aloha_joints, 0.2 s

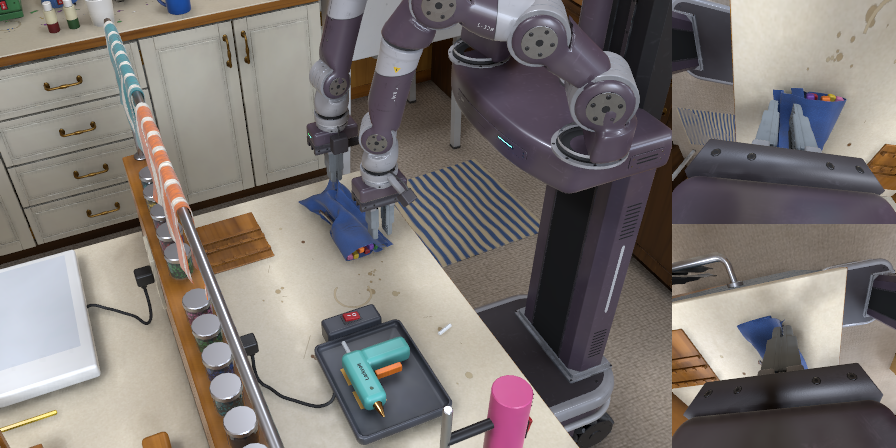R joints -5 29 33 101 -1 17 -85, 408 -159 859, 1 -1 -100, -100 -2 -1, 2. L joints -28 47 11 109 0 14 -61, 381 17 834, -1 0 -100, 100 1 -1, 19. Torso joints 726. Base. Camera 823 1033 1780, -25 -72 -64, -93 36 -4
[-0.493, 0.813, 0.194, 1.903, -0.004, 0.237, -1.059, 0.20, -0.091, 0.507, 0.575, 1.762, -0.022, 0.291, -1.475, 0.02, 0.726, 0.000, 0.000, 0.000]

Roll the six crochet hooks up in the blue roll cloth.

[-0.494, 0.828, 0.200, 1.895, -0.003, 0.223, -1.059, 0.20, -0.091, 0.507, 0.575, 1.761, -0.022, 0.291, -1.475, 0.04, 0.726, 0.000, 0.000, 0.000]
